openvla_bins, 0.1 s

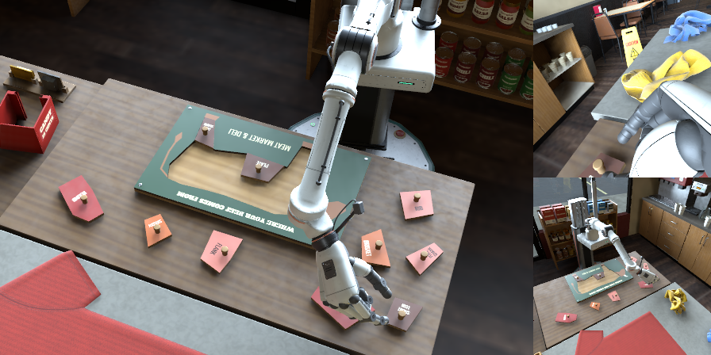R 270 297 1596, 74 52 43, -20 77 -60, 27, tips 22 33 177, 21 101 178, 9 61 105, -14 57 94, -30 55 85. Base. Camera 1487, 1 -63 -78

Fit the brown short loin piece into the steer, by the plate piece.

136 131 130 128 128 128 47 128 130 128 128 127 128 128 128 128 128 128 128 128 128 128 128 128 128
